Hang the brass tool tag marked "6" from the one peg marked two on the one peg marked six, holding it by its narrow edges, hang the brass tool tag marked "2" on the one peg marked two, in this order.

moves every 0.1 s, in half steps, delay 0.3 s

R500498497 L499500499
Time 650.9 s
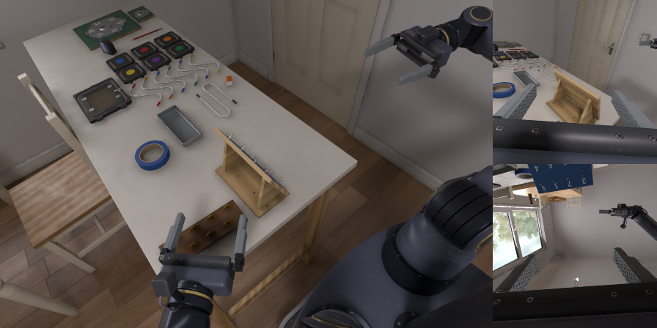C553 R566603391407511465536501407110e668610351 L471617310513509599599493487110e516559229

hold
R499496499507500498500
R498492496517502499500
R497486494528502499500e496474483
R497480492539504496500e493460475
R494476492549502494500e487450469
R490474491559500492500e484446467
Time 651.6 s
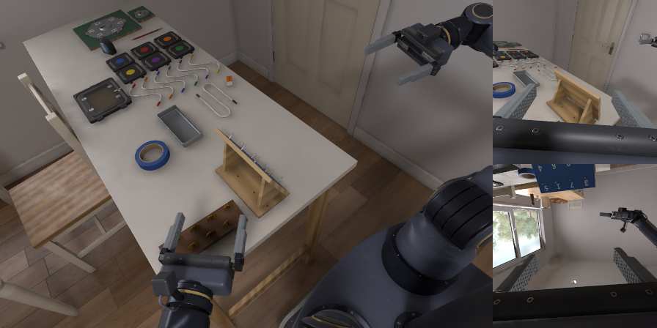C553 R566602391407513466535505407110e668609351 L471617310513509599599493487110e516559229

R484474488567496489500e476438464
R475472485577492484500e469428460
R468478484580488481500e460426461 L500500497
R458482486584480477500e449422461
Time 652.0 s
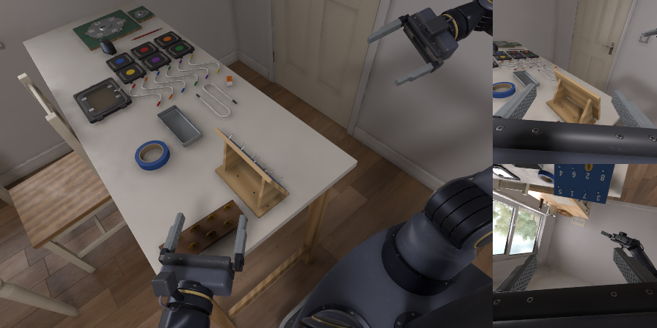C553 R565597390408529475535540415110e665600345 L471617310513509599599493487110e516560229

R450490486588472472500e438422464
R441500487588464467500e428424469
R432510489586456462500e418426476
R425524490583448460500e407430485
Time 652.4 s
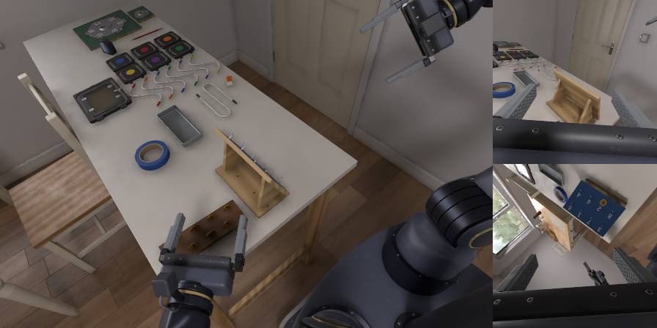C553 R557593387416553490551573454110e657585336 L471617309513509599599493487110e516559229

R422538493575440457500e402440494
R418552495568432456500e395448504
R416566496560424455500e392458517
R419578496553420457500e394470527
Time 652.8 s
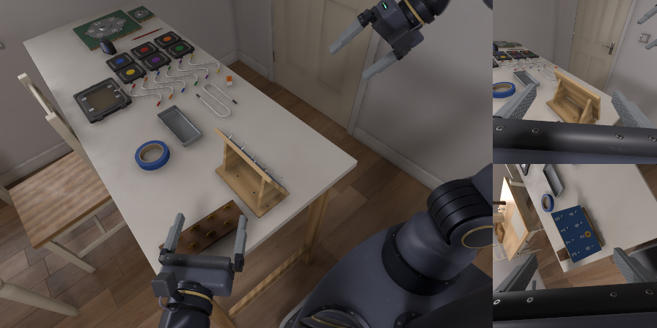C553 R543596385434575504574564520110e641570331 L471617309513509599599493487110e516559229

R425588496542418460500e397482535
R430598496534416463500e399492545
R436600493526416466500e406502552
R444598490520420472500e417510554
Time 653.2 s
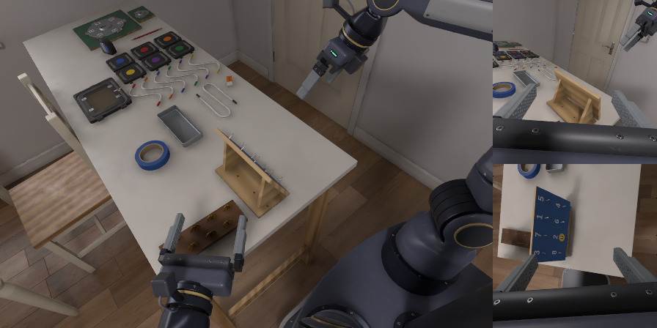C553 R526611384457590509560521577110e619561334 L471618309513509599599493487110e516559229

R451598488513422477500e426518557
R460594485506428481500e434524556
R467586483501434487500e444528555
R472578480500438492500e453530551
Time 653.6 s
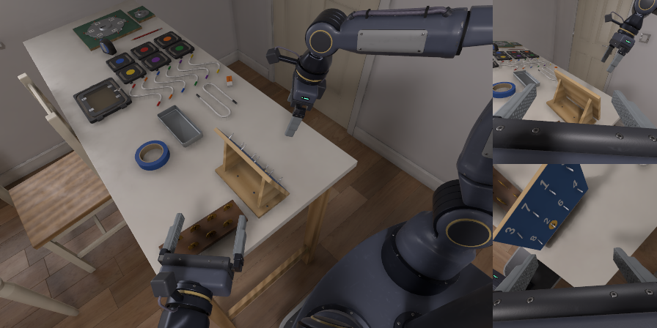C553 R513632382474597505507497600110e599561344 L471617309513509599599493487110e516559229

R477566481497446494500e462530547
R482554481497456497500e469528539
R487544485496464499500e477526533
R490532488497474500500e485520525
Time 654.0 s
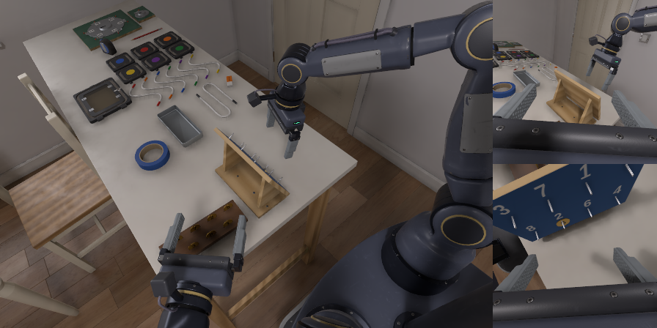C553 R506649379483599496461497592110e587566355 L471618309513509599599493487110e516559229

R494522492499482501500
R498510493
R503502497500498500500
hold
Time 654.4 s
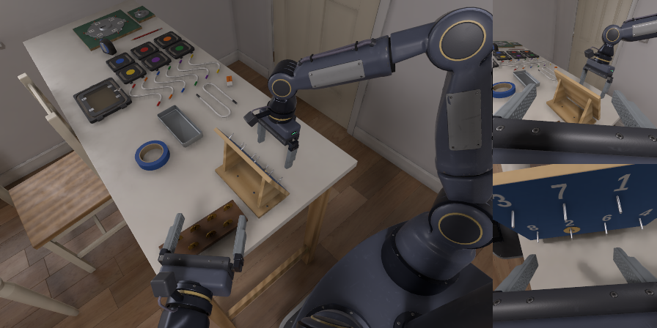C553 R503658376486599490441500580110e582571362 L471618309513509599599493487110e517559229

hold
R500500500500500500500
hold
R501502499500500500460
R503508497500500500460
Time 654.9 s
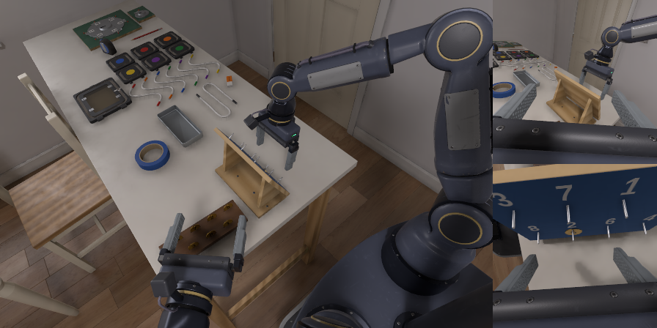C553 R503659376486598489439500579110e581572363 L471618309513509599599493487110e517559229

R503514497500500500460
R501518499
R500520497
R498522496500498500460
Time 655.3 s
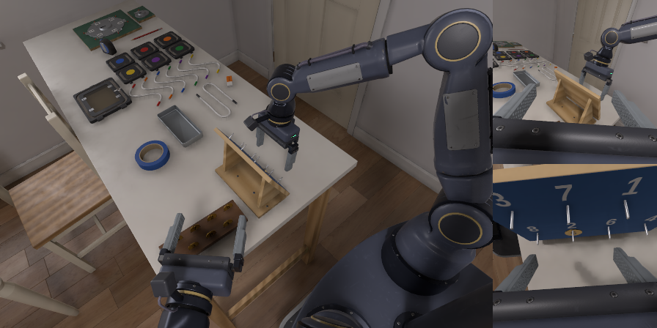C553 R503660376486598489439500579110e581572364 L471618309513509599599493487110e516559229

R495524493500498500460
R490524491500500500471
R488522486
R484518485
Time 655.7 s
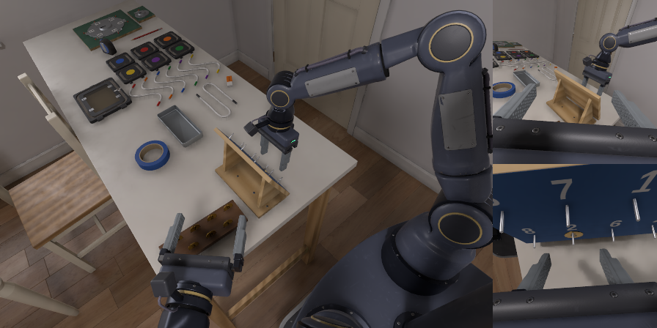C553 R502664375487599489438500579070e579574365 L471618309513509599599493487110e516559229

R485512486
R488506489
R494502495
hold
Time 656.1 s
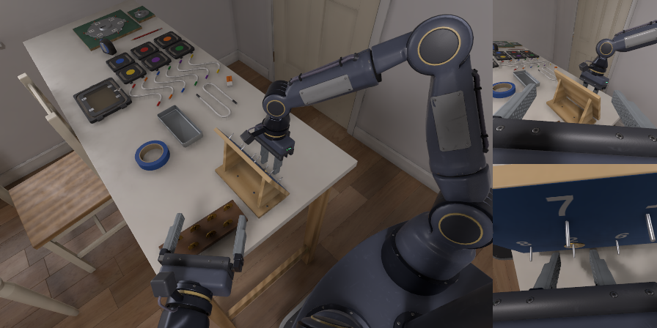C553 R499669373487599489438501579041e576575365 L471618309513509599599493487110e517559229

hold
R498500496499500501460
hold
hold
hold
